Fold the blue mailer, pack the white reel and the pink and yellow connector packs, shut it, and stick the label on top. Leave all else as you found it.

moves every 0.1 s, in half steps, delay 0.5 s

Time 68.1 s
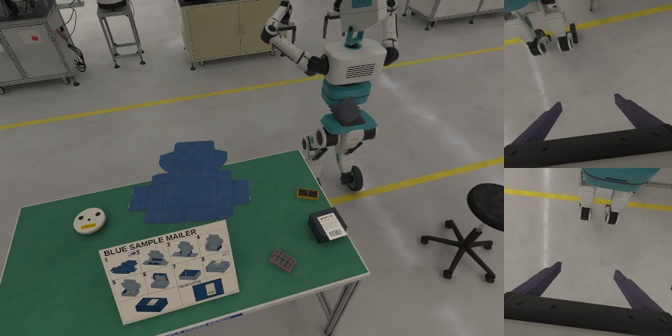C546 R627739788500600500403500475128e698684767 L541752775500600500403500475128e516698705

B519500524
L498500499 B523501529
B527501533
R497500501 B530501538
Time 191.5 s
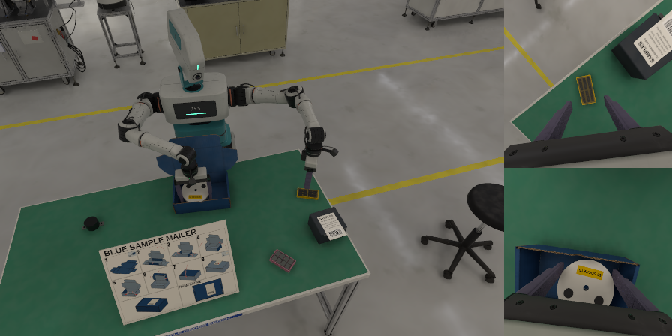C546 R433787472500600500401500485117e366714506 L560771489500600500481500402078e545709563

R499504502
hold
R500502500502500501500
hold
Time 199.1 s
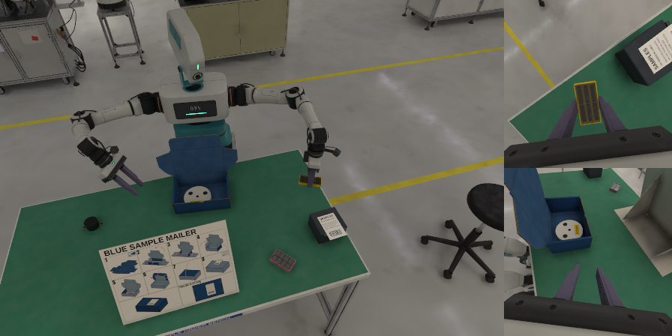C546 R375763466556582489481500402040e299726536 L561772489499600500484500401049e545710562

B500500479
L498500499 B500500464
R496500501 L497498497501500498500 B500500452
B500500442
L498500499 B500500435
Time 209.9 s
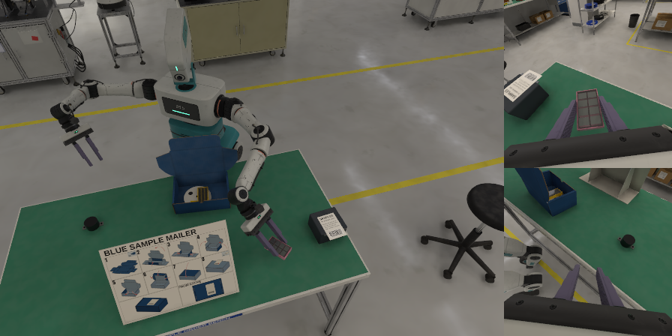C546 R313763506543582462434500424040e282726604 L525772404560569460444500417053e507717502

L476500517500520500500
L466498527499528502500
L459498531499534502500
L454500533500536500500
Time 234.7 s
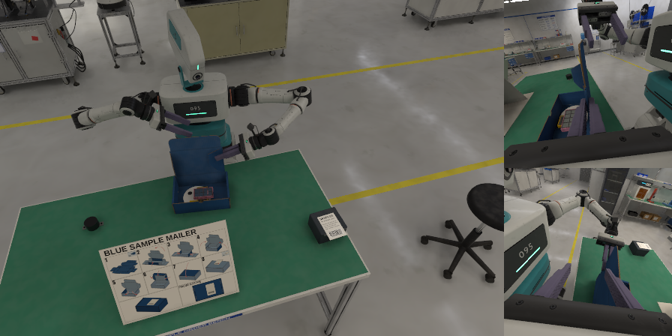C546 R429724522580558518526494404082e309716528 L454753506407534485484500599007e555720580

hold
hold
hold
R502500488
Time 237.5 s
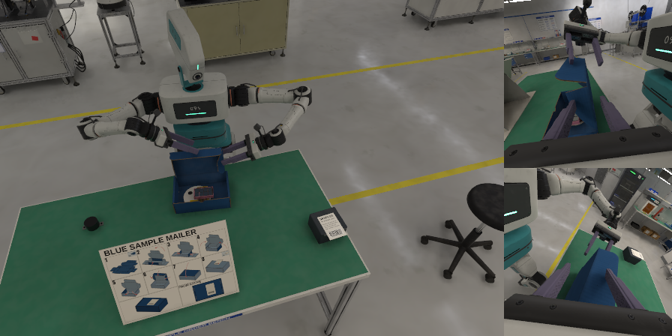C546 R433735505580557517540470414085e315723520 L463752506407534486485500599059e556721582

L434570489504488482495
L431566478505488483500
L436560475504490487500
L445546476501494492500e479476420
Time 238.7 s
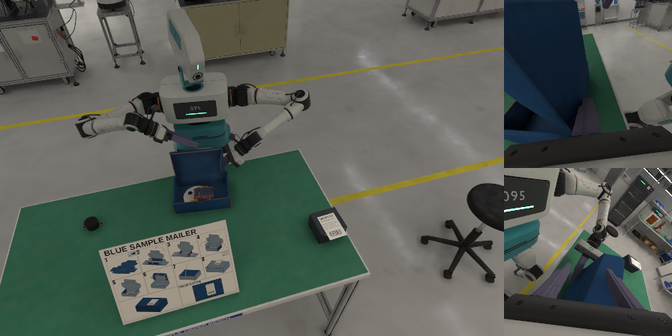C546 R432734510580557517546459421085e312723523 L443783510422556473467499594000e553720572

L500500500
hold
R501500496
R502506480500498500500 L499500497500498500500
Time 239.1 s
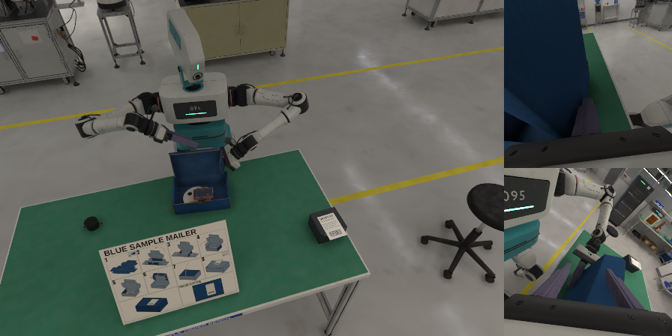C546 R432734510580557517546459421085e312723523 L439785507422556473467499594000e549719565

R505510459500496500500 L500500494500496500500
R510516442500496500500
R514520429
R516528425
R515534427
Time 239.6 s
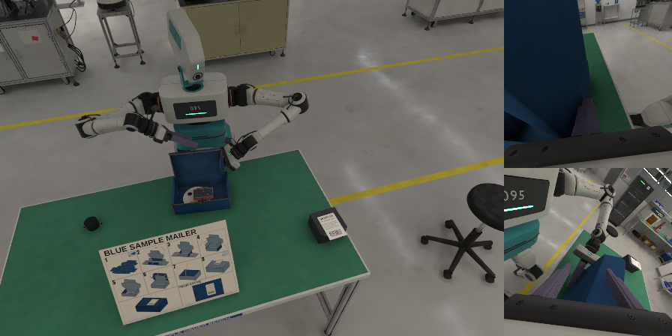C546 R432734509580557517546459421085e312723523 L439785507422556473467500594000e549719565

R513544433
R512550437
R511552445510510503500e525512487 Le500502500
R512550456521518507500
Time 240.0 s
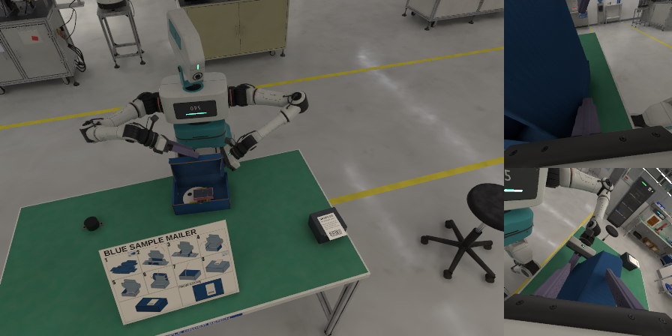C546 R434738495580557519548459422085e318726518 L439785506422556471465500594000e549718565

R514544469527522509500
R512538481527522507500
R508534494525520506500
R506528506521516507500
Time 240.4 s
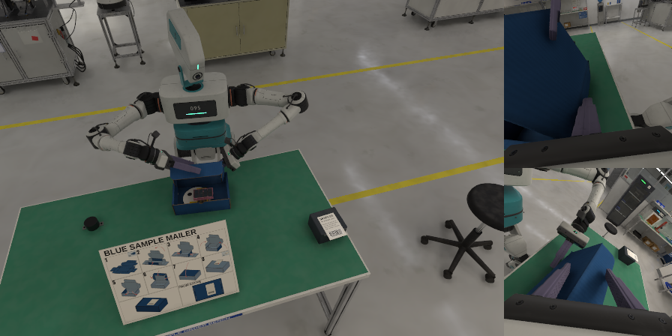C546 R437747481580557520547461421085e326730513 L439785506423556471465500594000e549718565

R501524515515510505500
R498520518508506502500
R496520518506504502500
R495518515508504502500
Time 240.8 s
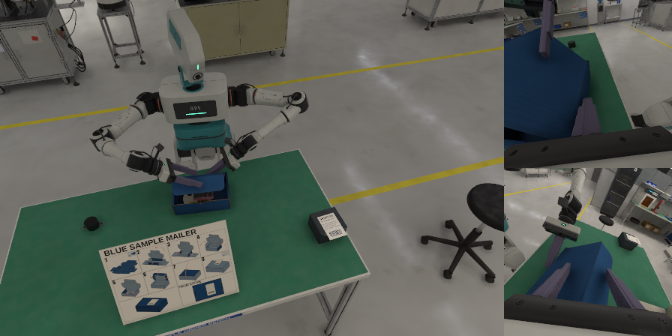C546 R439756475580557519536480409085e330732511 L439785506422556471465500594000e549718565

R494520513511506504497
R494520511513508504500
R499520504517510505500
R505520497519510506500
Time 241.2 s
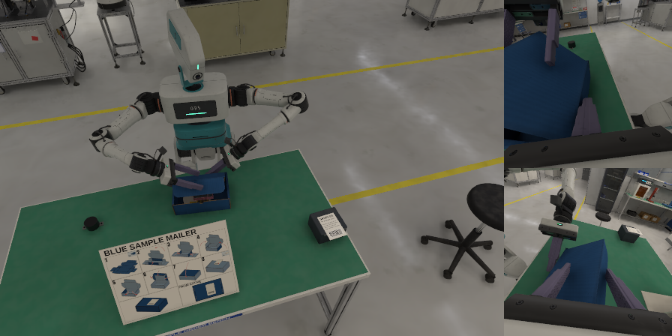C546 R440760478580557518529489405086e328733512 L439785506422556472465500594000e549718565

R509520497520508504500
R509518499516508503500
R508510501510504503500
R505504504
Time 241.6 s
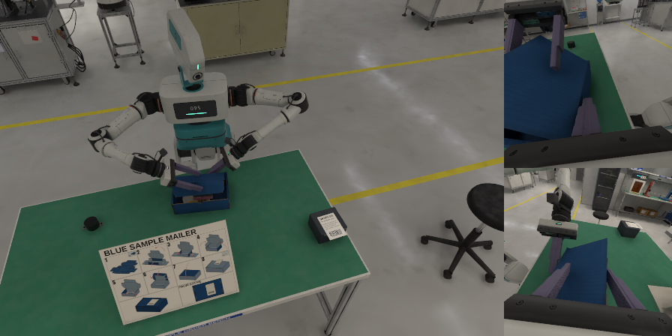C546 R439764479580557517523496403085e326734513 L439785507422556472466499594000e549718565

hold
hold
R500506500508508501500
R501510496512514502509
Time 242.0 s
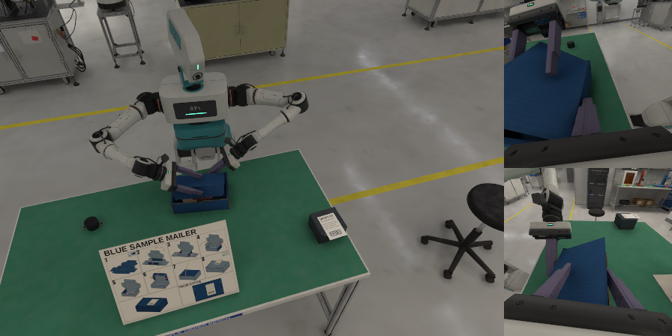C546 R440767478580557517515508402083e327735512 L439785507422556472466499594000e549718565

R501518498511512504500
R500522500508506502512
R497524497497498501500
R492518491486490498509
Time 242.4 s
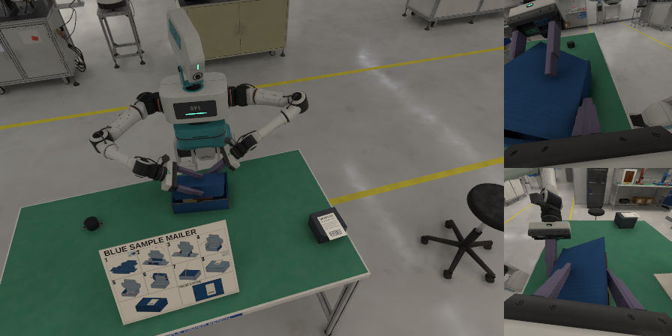C546 R441767478580557517514509401083e328735512 L439785507422556472466499594000e549718565

R494514486478484497500
R498514480476484496504
R507510477476484496500
R509510478476484496500
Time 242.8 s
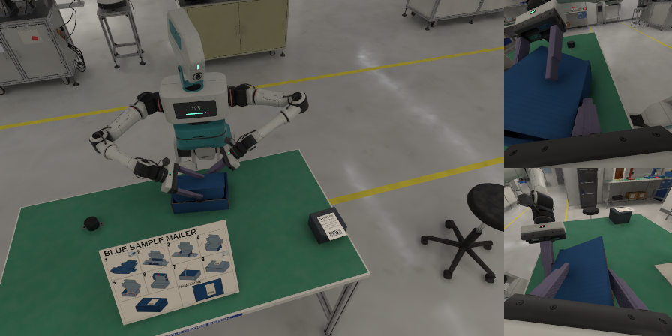C546 R441771477581557515507516401096e327736513 L439785507422556472466500594000e549718565

R510512482478486497500
R507512485482490498500
R505508491
R499508496496498501504e500496500
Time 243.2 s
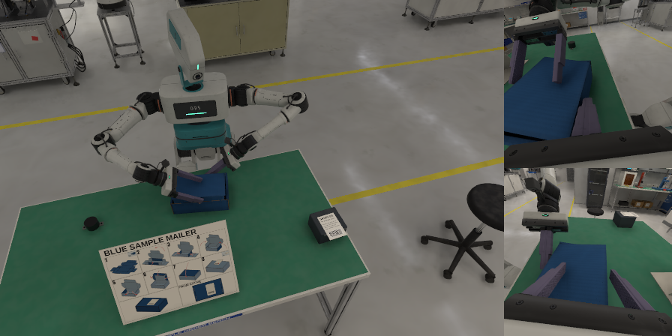C546 R440773474581557515518501402106e328739512 L439785506422556472465500594000e549718565

R498488493501502503500e501482498
R497464491503506503506
R501444492506506502500
R498446493506506500500
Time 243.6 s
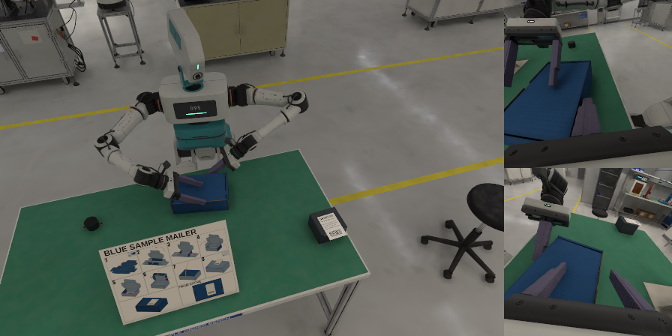C546 R442774471581557515526488404106e332740511 L439785506422556472465500594000e549718565

R499468496504504499500
R499490497
hold
hold
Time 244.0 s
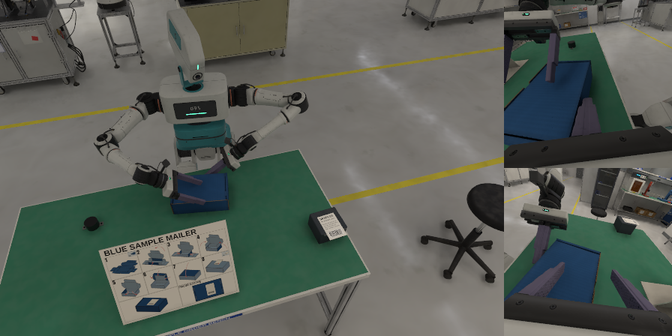C546 R442769470580557515524492403112e332737510 L439785506422556472465500594000e549718565

R490494512499502508484 L511486506505494504500
R479488527498504518460 L525470512512488510500
R471480539498506527460 L538456519517484514500
R466478546498506531460 L546448519520480517500
R461478549498506533460 L548444515521478519500
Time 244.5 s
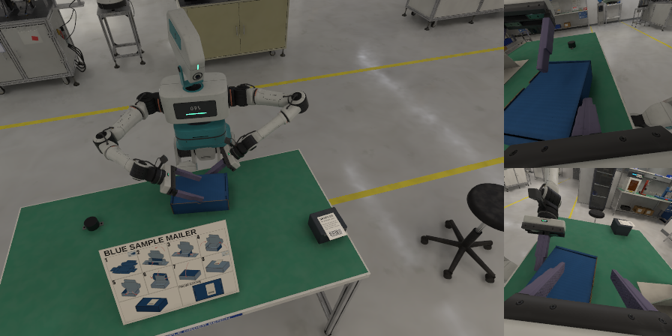C546 R442763469581557515522494403112e333734510 L439785506422556471465500594000e549718565

R461478549498506533460 L549444510521478519500
R459476548498508533460 L553446504522478517500
R459476548500508534460 L552448500524478518500
R468480540500506527460e506448513 L547452492523478520500
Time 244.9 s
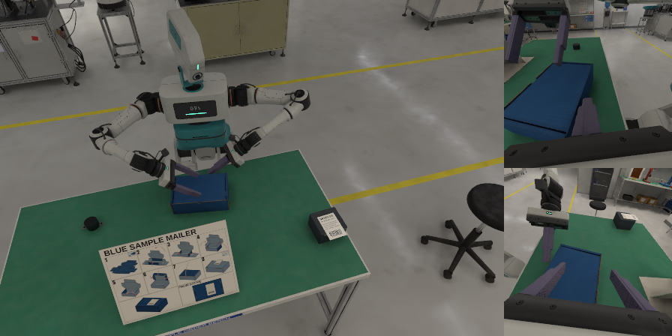C546 R438761474574566512520496402098e329728511 L444779509421554469458490590000e553719574

R476486530500502521469 L539458483521480519510
R486492519500500513500 L525468468521480519508
L509478452522478517511
R500500500 L493490437522476517500
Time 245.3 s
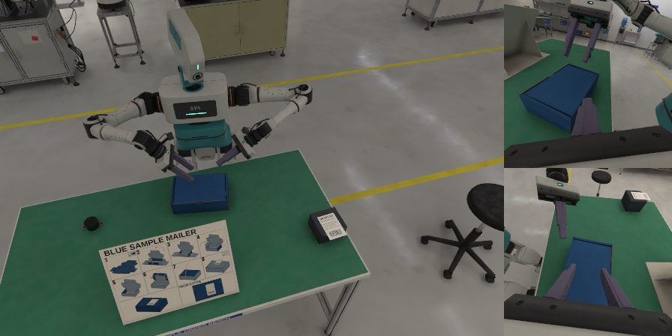C546 R429756484556583507514498401049e327715515 L456767511420548464446470579000e558724592

L483498427521478519507
L482500425521478519500
L482500425522476517514
L480500424522476517500
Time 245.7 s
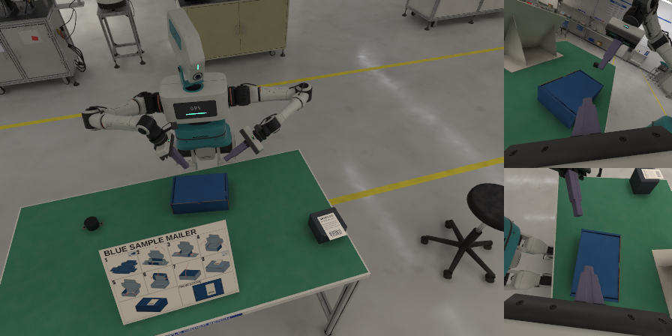C546 R424752491542591504511499401000e327707517 L464757507420542458441449563000e559727599

L480500424521476519506
L482500425519476519500
L482502425520478517506
L483502423522478517500
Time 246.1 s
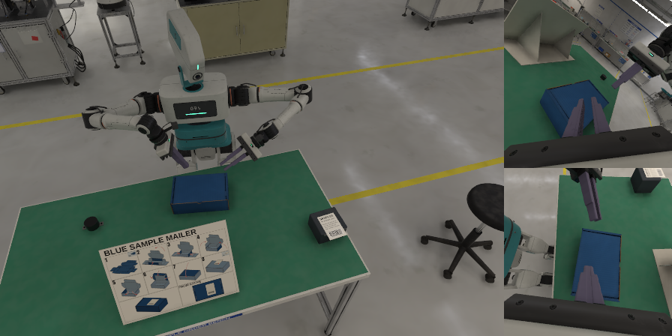C546 R424752491542591505512500401000e328707517 L462756492421539452441432542017e557721586

L483500423521476519506
L484500426521476519500
L484502426522476517506
L482502425522476517500
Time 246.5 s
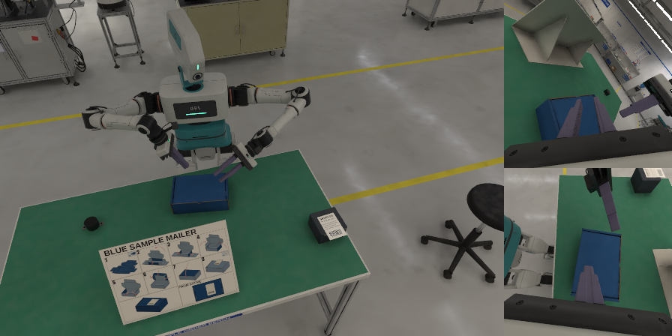C546 R424752491542591505512500401000e328707517 L457756476425537445446418520029e552716572

L483500427520478517503
L486502439517480514500
L490502453513484511500
L495500475506492506500
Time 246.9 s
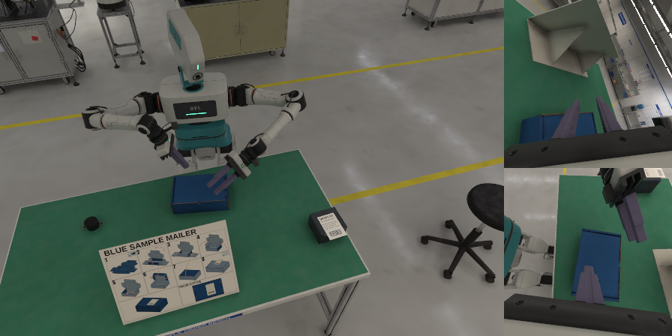C546 R424752491542591505512500401000e328707517 L453756459429536439457410497041e544713559

L498500493
hold
hold
hold
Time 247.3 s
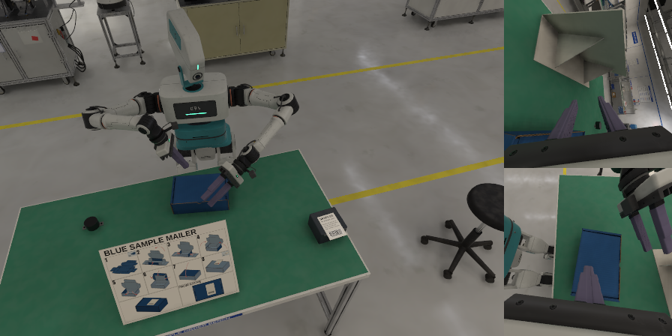C546 R424752491542591505512500401000e328707517 L450757444435537434471407476050e534709548

B500500502
B499500507
B498500513
B498500518
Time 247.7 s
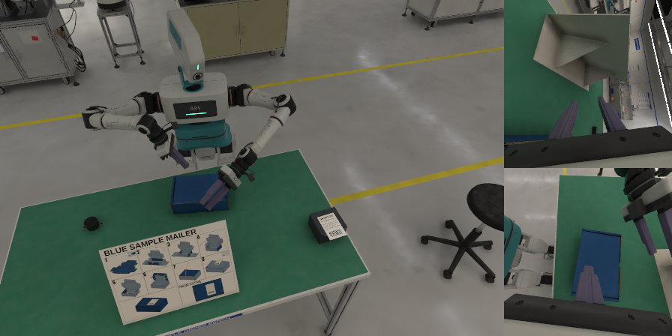C546 R424752491542591505512500401000e328707517 L449757440436537433474407473050e532709546

B497500523
L502500501 B497500529
R502500501 L504500501500498500500 B496500534
B496500538
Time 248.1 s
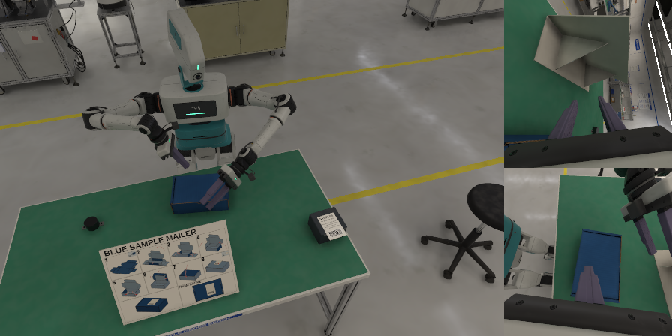C546 R424752491542591505513500401000e328707516 L450757441437538432474407473050e532709547

L500500500 B495500543
B494499547
B494499552
B493500556
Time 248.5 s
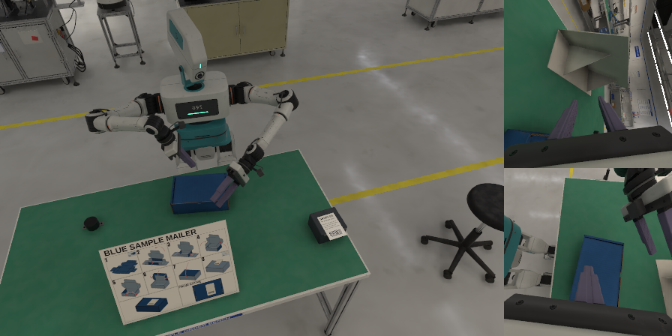C546 R432752493542591508519500402000e334707511 L461756445442537428476407471050e536709556

B493500560
L502500501 B493500563
B492499567
R502500501 B492499570
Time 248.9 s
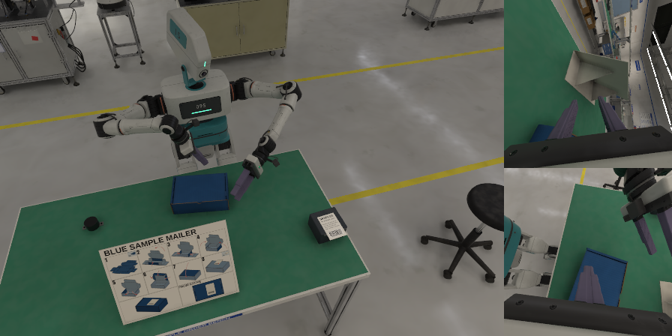C546 R446752498540591513532500405000e347707503 L482756453452537420481407468050e540708574

L499500502 B491499573
B491500575
B491500578
B491499580
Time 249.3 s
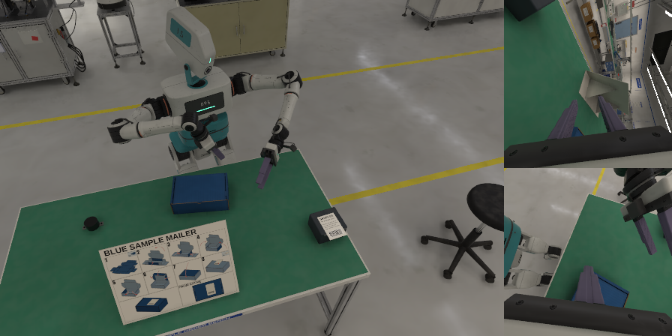C546 R464752508537591521549500413000e366707494 L507756470468537413487407465050e543708599

L502500501 B490499582
B490499583
B490499584
B490499584
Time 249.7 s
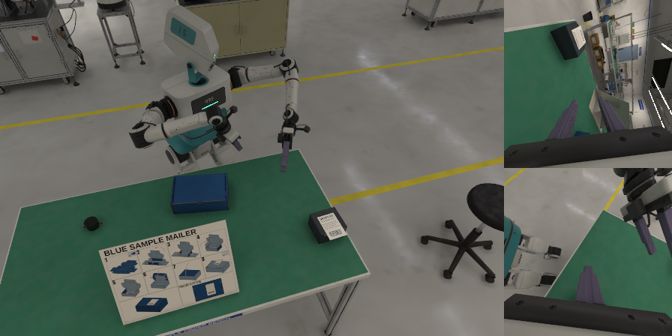C546 R483752524531591528567500426000e390707489 L533757497488537408495407463050e540708630

B490500585
B491500585
B490499585
B490499584
